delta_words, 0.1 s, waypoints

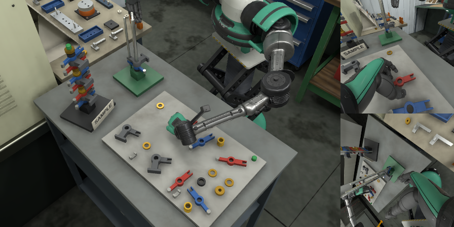R -140 832 1261, 51 17 -84, -42 90 -8, 96, tips 15 -12 123, 21 106 124, 4 106 125, -13 107 122, -28 104 102. L 57 1027 771, 37 88 30, 64 -1 -77, 37, tips 15 -10 125, 15 -81 126, 7 -43 74, -10 -40 66, -22 -39 60. Base. Camera 1079, -1 77 63, 100 1 0

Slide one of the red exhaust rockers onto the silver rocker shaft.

R right 0t500500500r500500500l500500500 L down 9 ccw 1 close 6t500494500i500502500m500499498r500500499l500500500 B500500500
